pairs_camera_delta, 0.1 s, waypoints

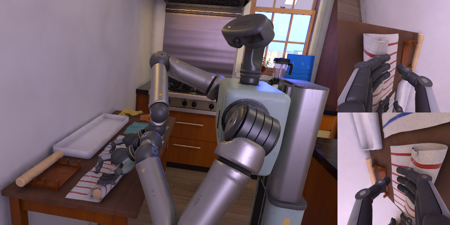R -235 188 1037, -80 54 27, 58 80 13, 13, tips 0 -16 145, 23 15 147, 0 15 146, -23 14 147. L -249 226 889, -81 53 25, -57 -81 -13, 14, tips 0 16 145, 23 -17 147, 0 -15 147, -23 -14 146. Base. Camera 545, 8 -96 -27

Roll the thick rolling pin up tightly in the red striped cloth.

R: position x=+5 y=+3 z=+0 rotation rx=+0.1 ry=+0.0 rz=+0.2 grip=+1 thumb thumb_x=+0 thumb_y=+0 thumb_z=+0 index index_x=+0 index_y=+1 index_z=-1 middle middle_x=+0 middle_y=+1 middle_z=+0 ring ring_x=+0 ring_y=+4 ring_z=+1 | L: position x=+5 y=+2 z=+0 rotation rx=+0.0 ry=+0.0 rz=+0.1 grip=+3 thumb thumb_x=+0 thumb_y=+0 thumb_z=+0 index index_x=+0 index_y=-2 index_z=+1 middle middle_x=+0 middle_y=-2 middle_z=+0 ring ring_x=+0 ring_y=-4 ring_z=+1 | base forward=+0 left=+0 turn_left=+0.0
